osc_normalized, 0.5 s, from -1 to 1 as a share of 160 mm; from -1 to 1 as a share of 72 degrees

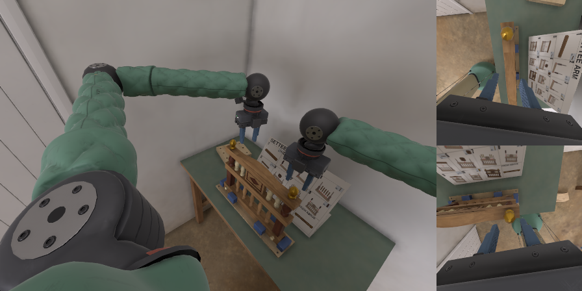R 566 190 388, 0 -1 -100, 0 -100 1, 46. L 599 426 412, -4 0 -100, 91 -41 -3, 44. Base. Camera 122 74 837, 53 59 -62, 74 -67 0

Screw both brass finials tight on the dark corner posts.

[-0.001, -0.008, -0.009, 0.002, 0.002, 0.004, 0.17, 0.057, 0.515, -0.123, -0.002, -0.029, 0.301, 0.19, 0.000, 0.000, 0.000]
